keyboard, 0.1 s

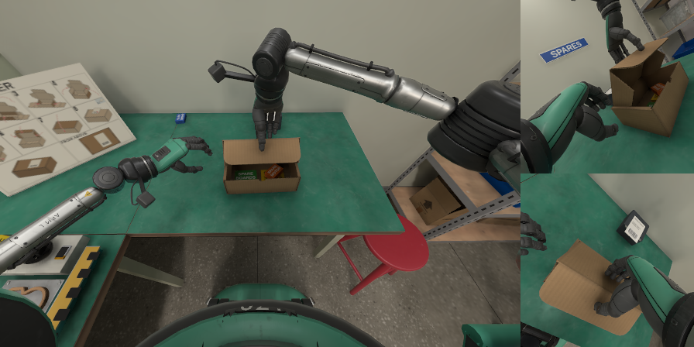R 3 327 374, 1 94 -35, -4 35 94, 60, tips 15 9 124, 21 84 125, 4 84 126, -13 85 122, -28 87 109. L -174 391 358, 47 77 44, -50 64 -59, 41, tips 15 -19 125, 21 -74 125, 4 -74 125, -12 -75 122, -28 -77 109. Base. Head 0 46. Camera 1310, 0 79 62, 100 0 0

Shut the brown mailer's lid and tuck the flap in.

R> x2 L> d3 f2 e3 x1
